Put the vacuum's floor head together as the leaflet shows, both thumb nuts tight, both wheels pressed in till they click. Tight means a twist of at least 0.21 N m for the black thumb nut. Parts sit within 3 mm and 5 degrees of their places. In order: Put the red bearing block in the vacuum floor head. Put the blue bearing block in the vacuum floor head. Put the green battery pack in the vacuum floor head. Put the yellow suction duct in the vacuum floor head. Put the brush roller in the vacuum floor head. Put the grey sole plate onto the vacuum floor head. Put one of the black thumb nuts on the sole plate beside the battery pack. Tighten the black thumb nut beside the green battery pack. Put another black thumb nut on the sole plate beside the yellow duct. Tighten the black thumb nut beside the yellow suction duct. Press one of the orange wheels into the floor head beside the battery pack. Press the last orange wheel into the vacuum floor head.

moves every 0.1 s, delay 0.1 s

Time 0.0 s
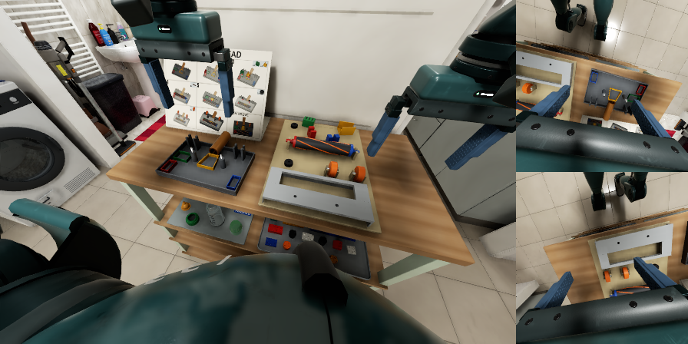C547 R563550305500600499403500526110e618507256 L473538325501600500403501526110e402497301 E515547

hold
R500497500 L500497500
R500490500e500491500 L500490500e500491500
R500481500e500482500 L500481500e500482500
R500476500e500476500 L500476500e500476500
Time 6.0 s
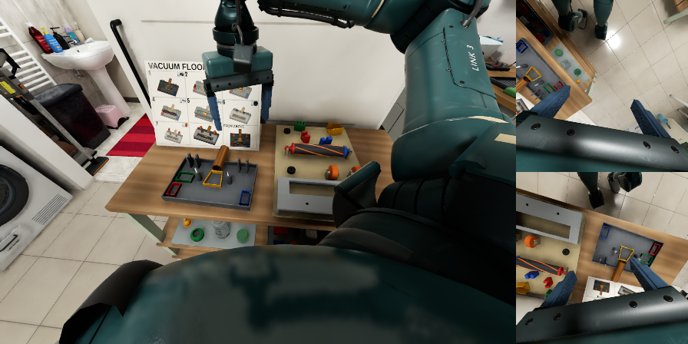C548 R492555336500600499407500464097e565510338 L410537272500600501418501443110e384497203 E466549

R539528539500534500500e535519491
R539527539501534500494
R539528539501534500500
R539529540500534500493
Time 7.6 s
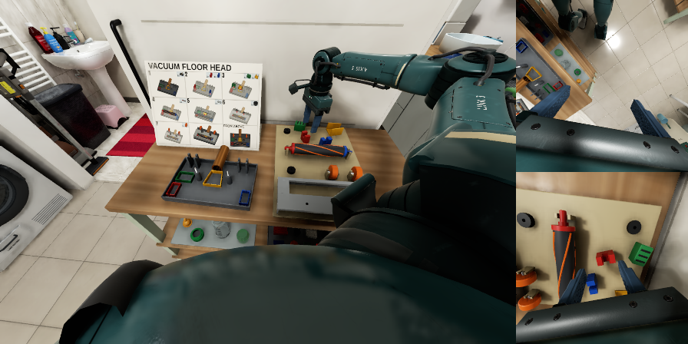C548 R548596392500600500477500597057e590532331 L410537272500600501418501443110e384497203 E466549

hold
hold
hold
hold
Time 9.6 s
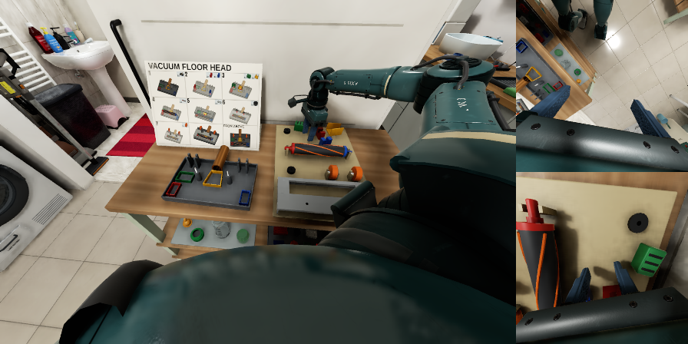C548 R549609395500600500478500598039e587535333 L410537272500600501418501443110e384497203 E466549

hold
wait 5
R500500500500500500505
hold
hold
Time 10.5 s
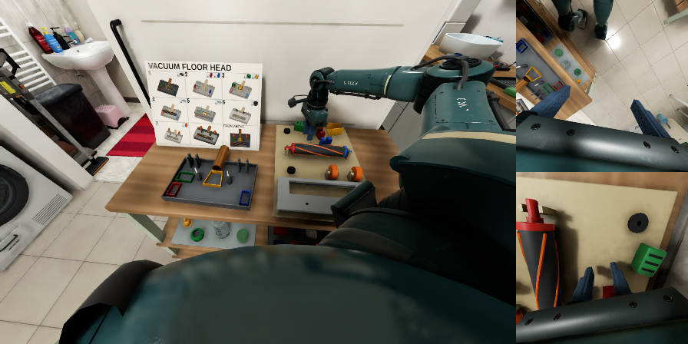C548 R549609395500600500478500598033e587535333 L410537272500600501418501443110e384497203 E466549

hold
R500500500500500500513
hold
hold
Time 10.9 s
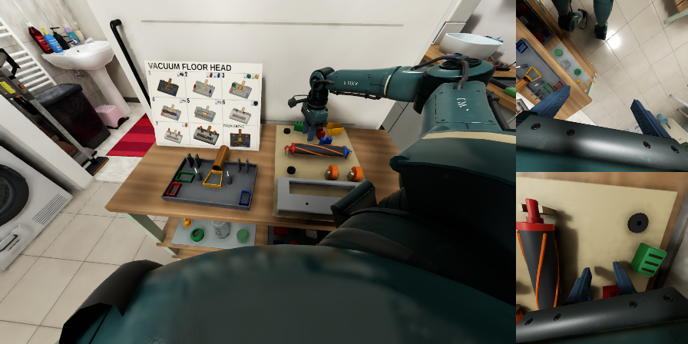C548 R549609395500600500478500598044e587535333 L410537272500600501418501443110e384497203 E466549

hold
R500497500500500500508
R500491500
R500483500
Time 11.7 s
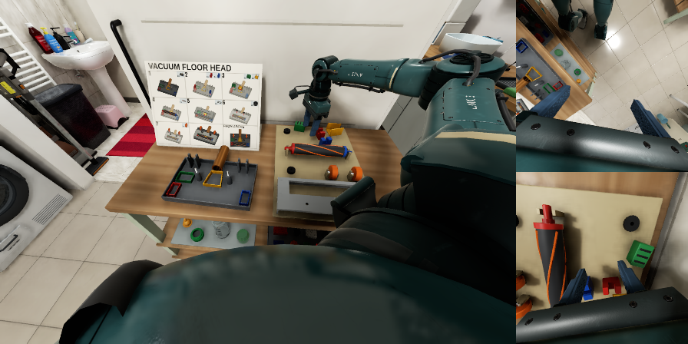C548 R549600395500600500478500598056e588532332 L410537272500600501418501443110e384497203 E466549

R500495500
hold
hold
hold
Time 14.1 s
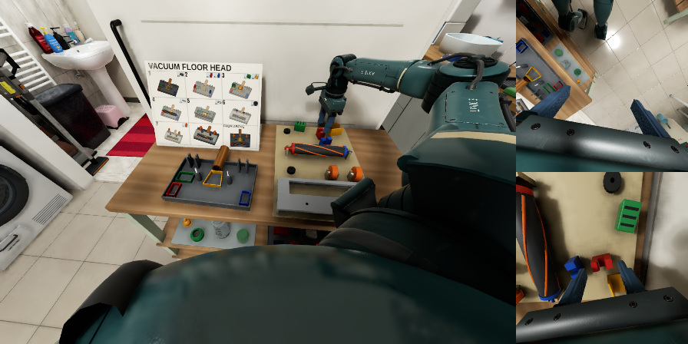C548 R564603401500600500491500600056e589534331 L410537272500600501418501443110e384497203 E466549

R500514500
R500509500
R500505500
hold
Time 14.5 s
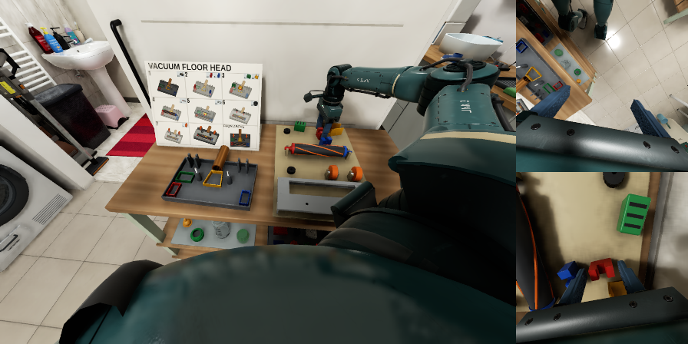C548 R564609401500600500491500600056e589536332 L410537272500600501418501443110e384497202 E466549

hold
R500500500500500500474
hold
hold
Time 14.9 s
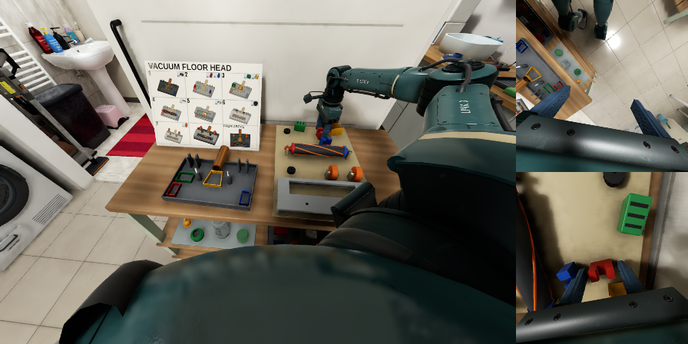C548 R564609401500600500491500600051e588536332 L410537272500600501418501443110e384497203 E466549

hold
hold
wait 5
R500493500
R500485500
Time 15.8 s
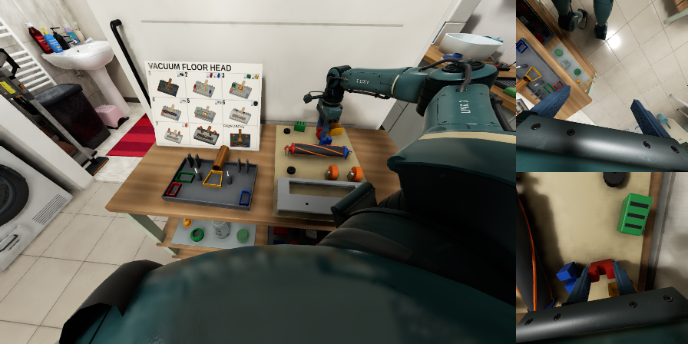C548 R564609401500600500491500600039e588536332 L410537272500600501418501443110e384497203 E466549

R500473500
R499465499
R492463496500501500500e504489495
R483468491
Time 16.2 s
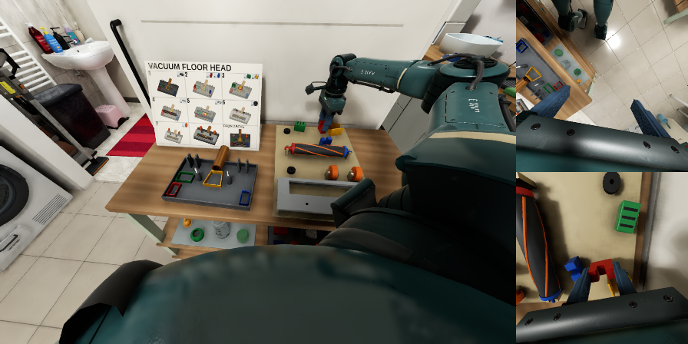C548 R564599401500600500491500600039e590534331 L410537272500600501418501443110e384497202 E466549

R466480482500502500500
R452493474500502500500
R444499470500503500500
R441500470499503500500
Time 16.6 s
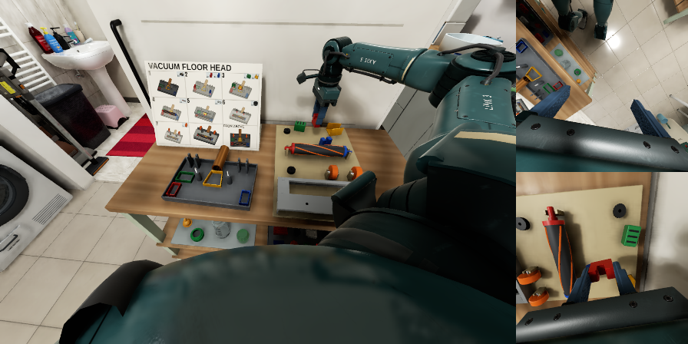C548 R551590394500600501493499600039e591531330 L410537272500600501418501443110e384497203 E466549

R440501469499503500500e483492511
R441500469e480489512
R441499469500502501500e478489512
R441500469500503501500e472489514
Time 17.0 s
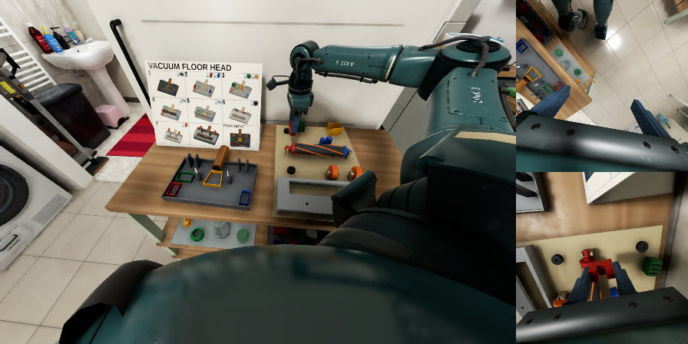C548 R527590381501600500497500600039e585528334 L410537272500600501418501443110e384497203 E466549

R441501469500503501500
R441500470500503500500
R441500469499503501500
R441500469499503501500
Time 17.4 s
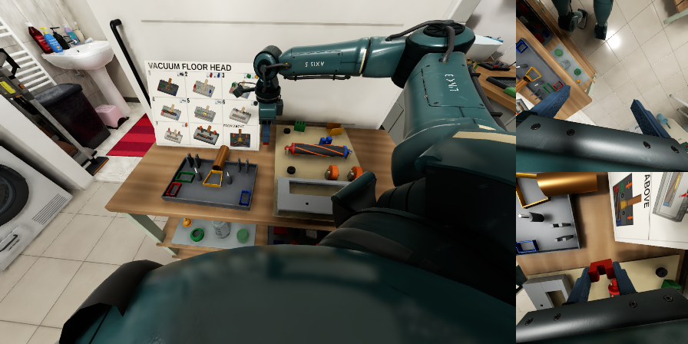C548 R502590368501600500501500600039e571524340 L410537272500600501418501443110e384497203 E466549

R441500469500503501500
R441500469e447492507
R442499469500502500500e446492503
R442500469500503500500e444494499
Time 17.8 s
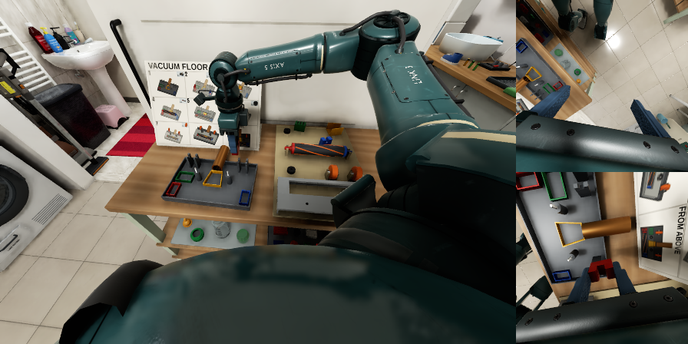C548 R478590355500600500505500600039e551521344 L410537272500600501418501443110e384497203 E466549

R441500469500503501500e444499496
R441500470500503501500e444501492
R442499470e444501487
R446501471500502500500e447502483
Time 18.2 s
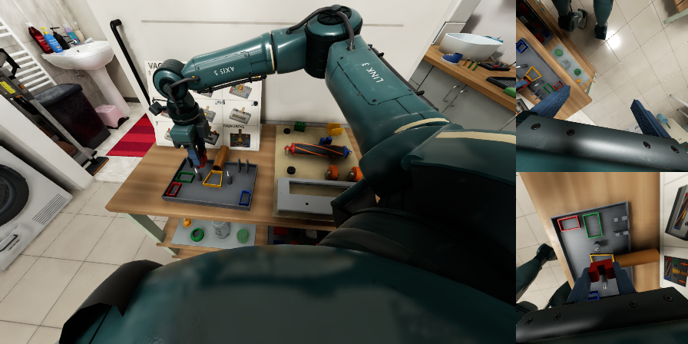C548 R454590342500600500509500600039e527520342 L410537272500600501418501443110e384497203 E466549

R455506476500502501500
R466513482500502501500
R481522491
R493528497
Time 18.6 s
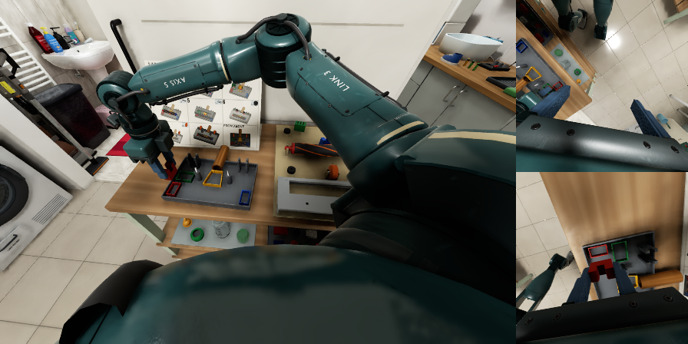C548 R435593332500600500512500599039e508522336 L410537272500600501418501443110e384497203 E466549

R499526500
R500519500
R500510500
hold
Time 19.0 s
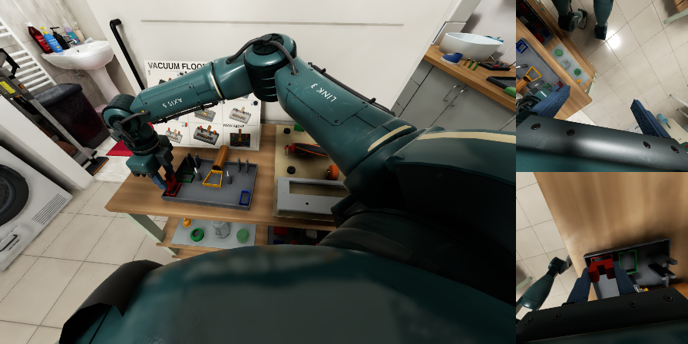C548 R433602330500600500512500599039e505528335 L410537272500600501418501443110e384497202 E466549

hold
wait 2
R500500501
R501501501
R501503501500501500500
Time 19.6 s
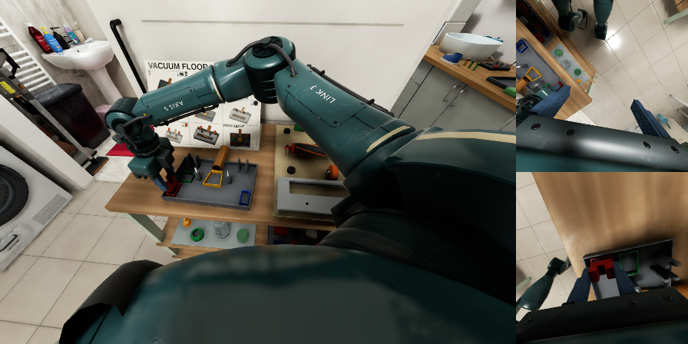C548 R433604331500600500512500599039e505528335 L410537272500600501418501443110e384497203 E466549

R501505501
R501505501
R500505501
R500505500
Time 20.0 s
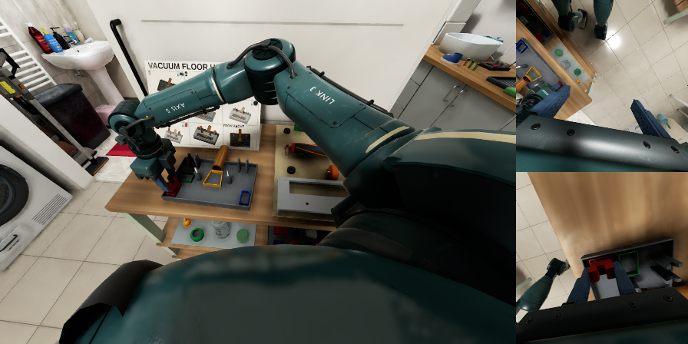C548 R433605331500600500513500599039e505529336 L410537272500600501418501443110e384497203 E466549

R500506500
R500506499
R500506500
R500506500
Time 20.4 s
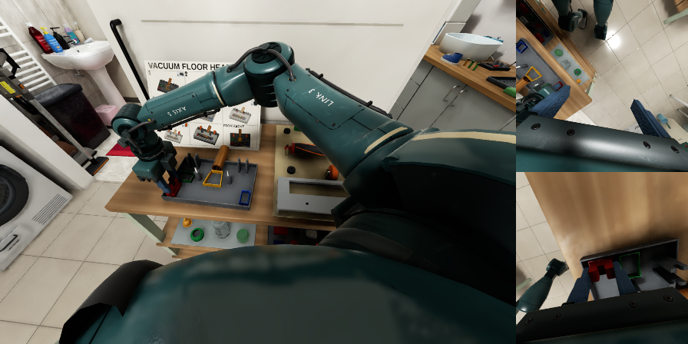C548 R433608331500600500513500599039e505531336 L410537272500600501418501443110e384497203 E466549

R500504500
R500503500
hold
hold
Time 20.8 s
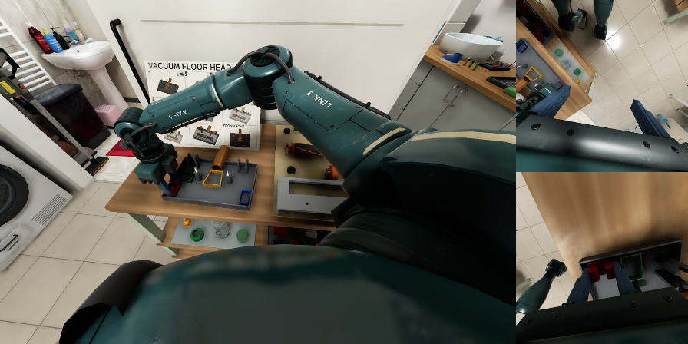C548 R433609331500600500513500599039e504531336 L410537272500600501418501443110e384497203 E466549

R500501500500500500510
R500501500500500500509
hold
hold
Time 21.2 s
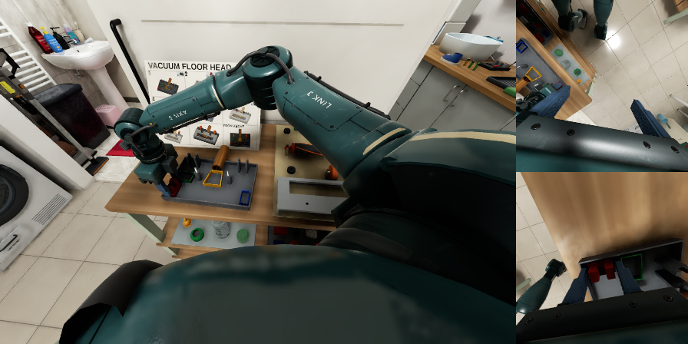C548 R433609331500600500513500599048e504531336 L410537272500600501418501443110e384497203 E466549

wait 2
R500494500
R500485500
R501472500
R503464501500501500500
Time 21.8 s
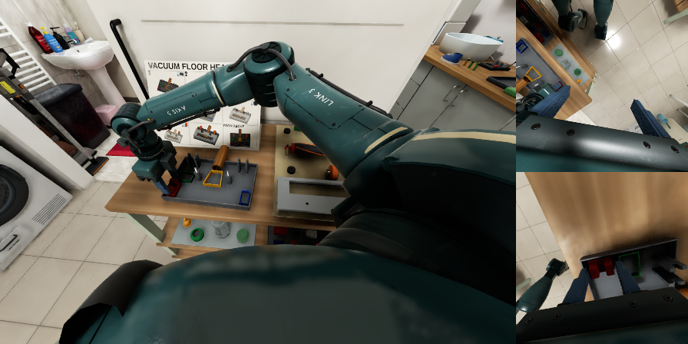C548 R433605331500600500513500599048e505530336 L410537272500600501418501443110e384497203 E466549

R514464506500504500500
R528472512500507500500
R544484519500511500500e543482514
R555495523500514500503
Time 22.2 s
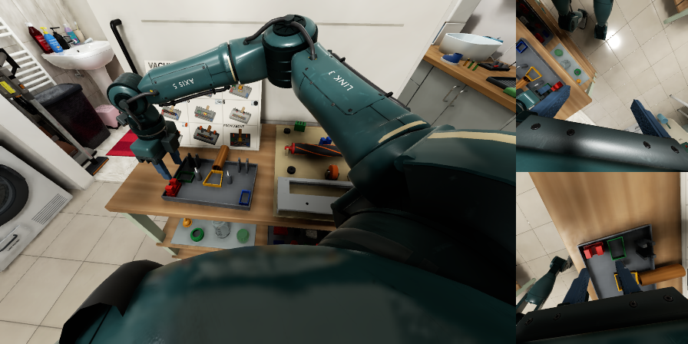C548 R441592334499600500520500598048e512522338 L410537272500600501418501443110e384497203 E466549

R560500525499516500500
R561501525499516499500
R561500525500516499500
R561500525500516499500
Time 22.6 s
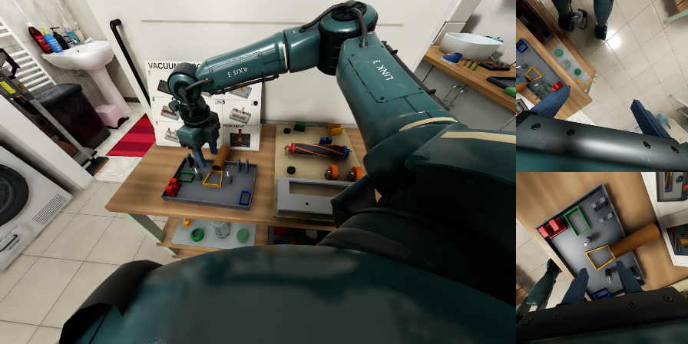C548 R466592345500600500542500591051e536519344 L410537272500600501418501443110e384497202 E466549

R561500525500516500500
R560500526500515500503e556504492
R560500526500515499500e553504488
R561500525500515499504e551507485
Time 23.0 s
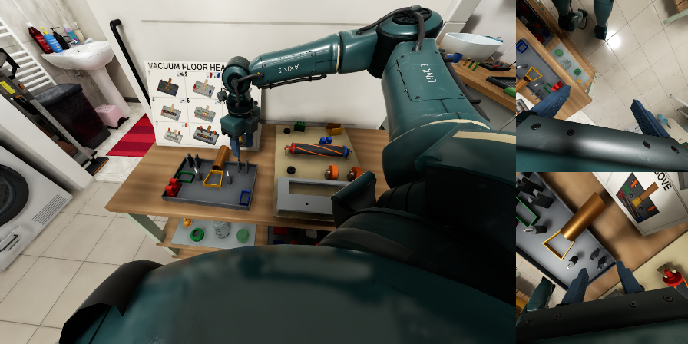C548 R491592355499600500561500579054e560520342 L410537272500600501418501443110e384497202 E466549

R561501524500516499500e550511482
R561501525500516500500e546513480
R560501526500516500500
R560502525500515499500
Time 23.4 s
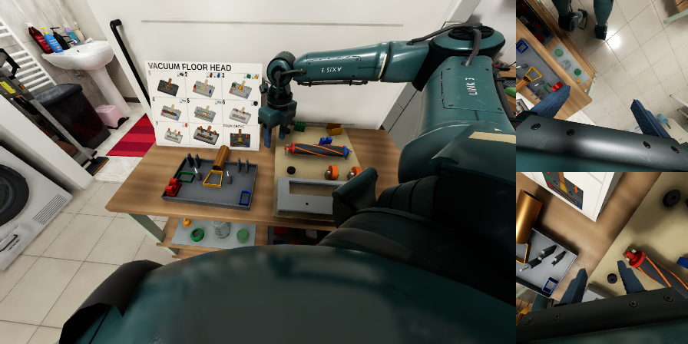C548 R516592366499600500577501563055e581525335 L410537272500600501418501443110e384497202 E466549

R561505525500515499500
R561506525500516499500
R560507525500516500500
R559508524500515500500
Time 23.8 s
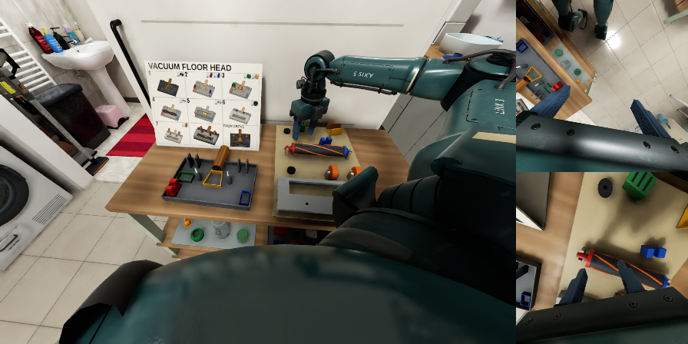C548 R541594376500600500590500545055e595532327 L410537272500600501418501443110e384497202 E466549

R554508522500514499500
R545506519500512499500
R531504514500508499500
R520503508501505500500
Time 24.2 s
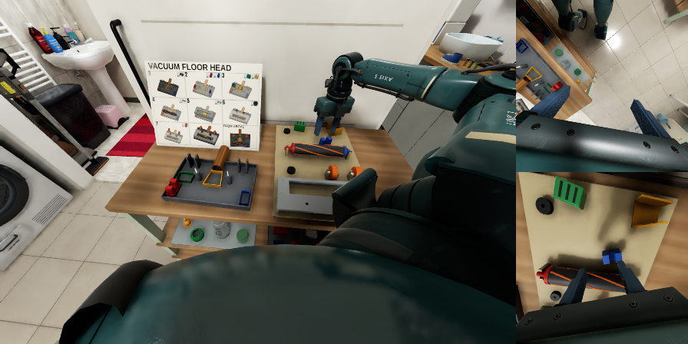C548 R563597385500600499597500526055e601536321 L410537272500600501418501443110e384497202 E466549

R509501504
hold
hold
hold
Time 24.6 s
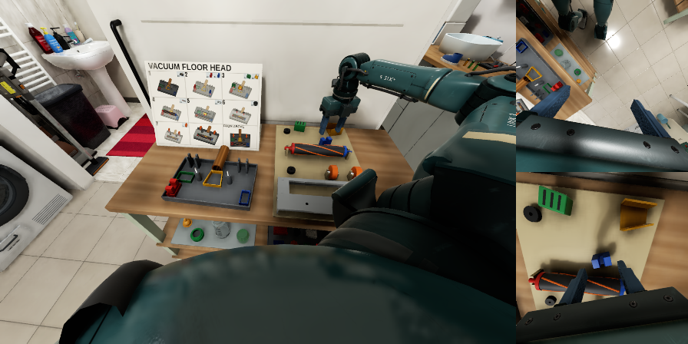C548 R565597386500600500597500524055e601536321 L410537272500600501418501443110e384497203 E466549

hold
hold
R500504500
R500508500
R500514499
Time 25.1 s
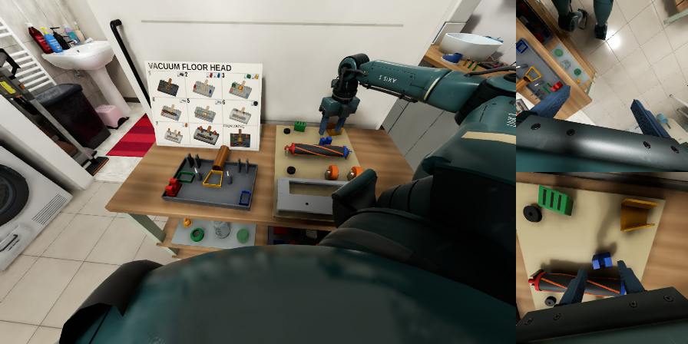C548 R565598387500600501597500524055e601536321 L410537272500600501418501443110e384497203 E466549

R500518499499501500500
R500520500
R500518500
R500514500
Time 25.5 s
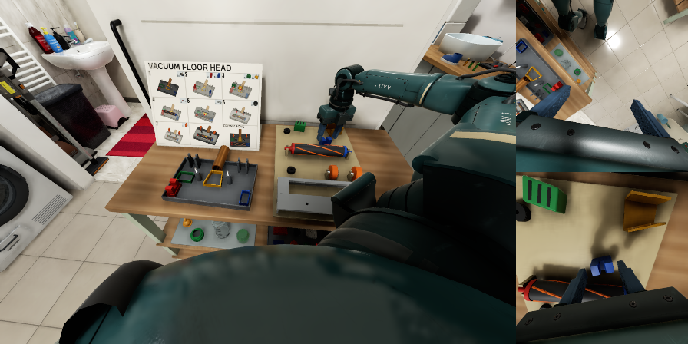C548 R565606386500600499597500523055e601537321 L410537272500600501418501443110e384497203 E466549

R500510500
hold
hold
hold
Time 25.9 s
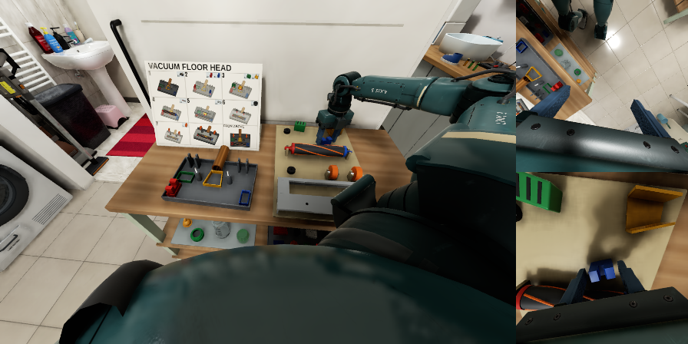C548 R565609386500600500597500523055e600537322 L410537272500600501418501443110e384497203 E466549

R500500500501500500475
hold
R500500500500500500500
hold
hold
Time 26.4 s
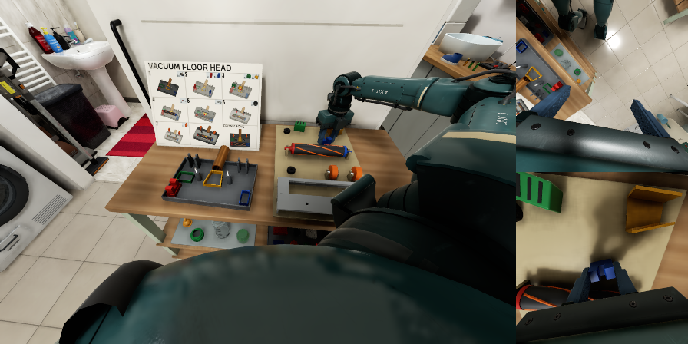C548 R565609386500600500597500523040e600537322 L410537272500600501418501443110e384497203 E466549

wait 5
R500494500
R500487500
R500476499
R499467499
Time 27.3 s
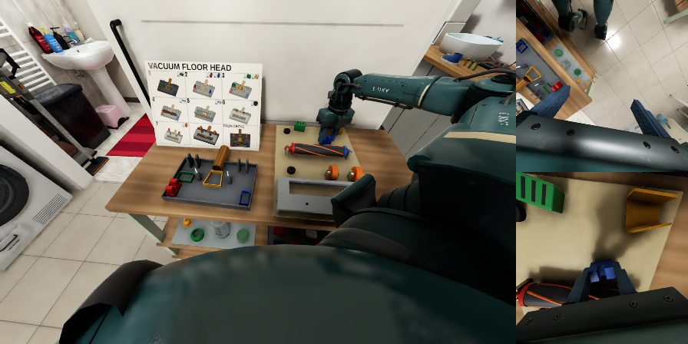C548 R565607386500600500597500523039e601537322 L410537272500600501418501443110e384497202 E466549

R496463497500498500500
R490466492500495500500
R476478480500489500500
R463490469500484499500
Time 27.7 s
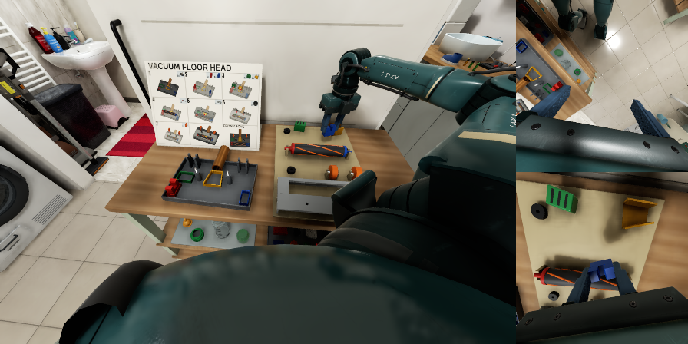C548 R563593385500600500596500527039e602536320 L410537272500600501418501443110e384497203 E466549

R455498462499480499500
R451500461499478500500
R451501460499478501500
R450501460500478501500e489491510
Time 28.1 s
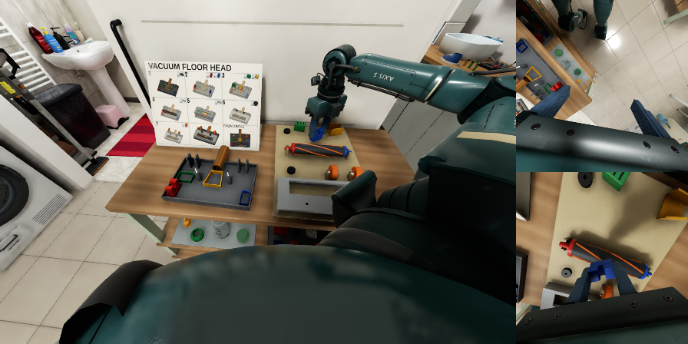C548 R544590368501600500584499554039e601536321 L410537272500600501418501443110e384497203 E466549

R450501460500477500500e486487514
R450500460499477500500e480486519
R451500460499478500500e475484521
R451500459499478501500
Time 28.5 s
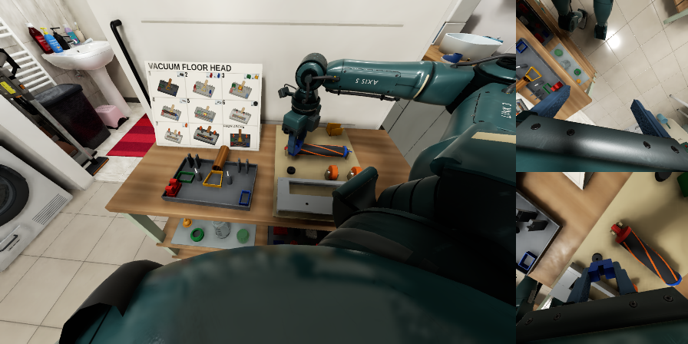C548 R526590354501600501565499576039e596532326 L410537272500600501418501443110e384497203 E466549

R451500459500478501500
R451501460499478500500
R451500461499478500500
R454501463499480501500e449484519
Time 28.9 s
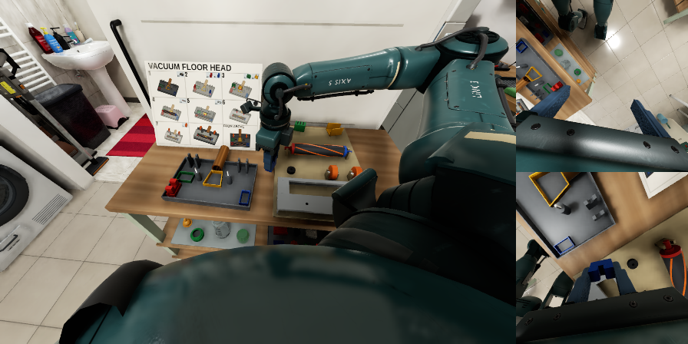C548 R506590337501600500538499592039e580525336 L410537272500600501418501443110e384497203 E466549

R464508470500484501500
R475515479500489501500
R487524490500494501500
R495528497
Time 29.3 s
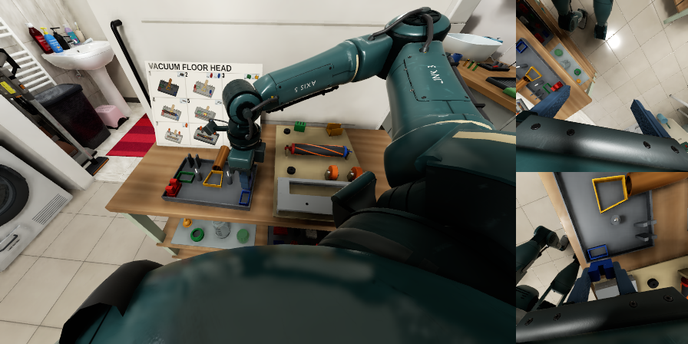C548 R490595324500600500514500599039e560522343 L410537272500600501418501443110e384497203 E466549

R499524500
R500517500500500500500
R500509501
hold
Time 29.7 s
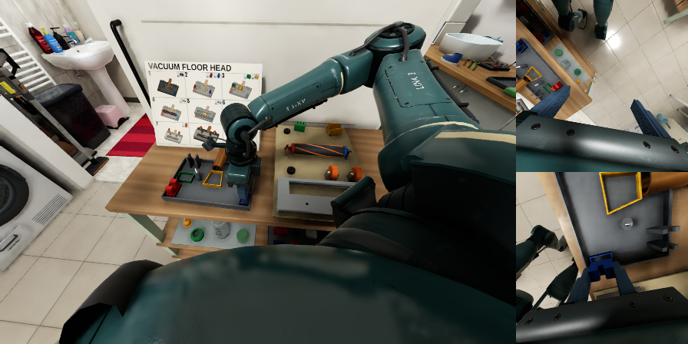C548 R490603323500600500513500599039e558525344 L410537272500600501418501443110e384497202 E466549

hold
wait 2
R500501500
R499502500
R499504500
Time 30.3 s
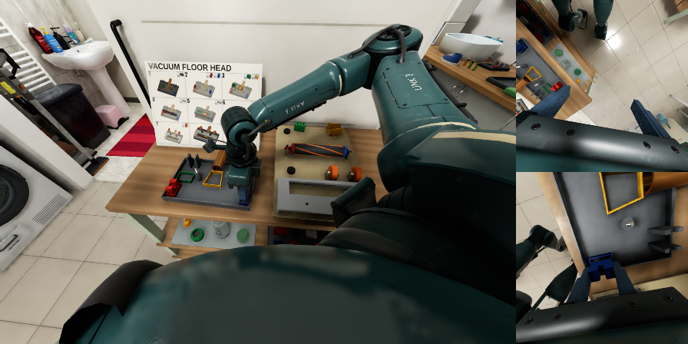C548 R490604323500600500513500599039e558526344 L410537272500600501418501443110e384497203 E466549

R500504500
R500505500
R500505500
R500505500
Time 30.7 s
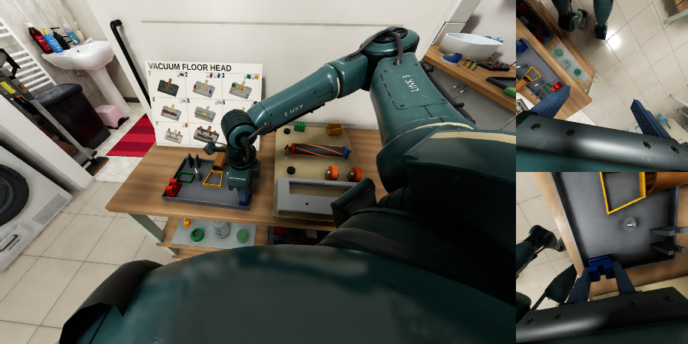C548 R490606323500600500513500599039e558527344 L410537272500600501418501443110e384497203 E466549

R500505500
R500505500
R500505500
R500505500
